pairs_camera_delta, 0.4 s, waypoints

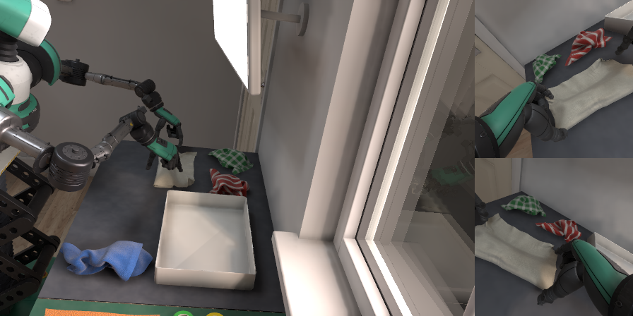R -243 33 1559, -13 77 62, 99 7 12, 66, tips 15 -10 124, 15 99 126, 6 43 75, -10 40 67, -21 39 60. L -261 -56 1753, -13 96 24, -99 -11 -10, 48, tips 15 -3 124, 15 -90 125, 7 -43 74, -10 -40 66, -22 -39 59. Base. Camera 808, 13 -89 -44

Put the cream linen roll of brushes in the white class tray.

R: position x=-1 y=+6 z=+3 grip=-11 thumb thumb_x=+0 thumb_y=+9 thumb_z=+2 index index_x=+0 index_y=-4 index_z=+1 middle middle_x=+0 middle_y=+0 middle_z=-2 ring ring_x=+0 ring_y=+1 ring_z=-2 little little_x=+0 little_y=+1 little_z=-1 | L: position x=-1 y=+3 z=+2 grip=+1 thumb thumb_x=+0 thumb_y=+1 thumb_z=+0 index index_x=+0 index_y=+0 index_z=+0 middle middle_x=+0 middle_y=+0 middle_z=+0 ring ring_x=+0 ring_y=+0 ring_z=+0 little little_x=+0 little_y=+0 little_z=+0 | base forward=+0 left=+0 turn_left=+0.0
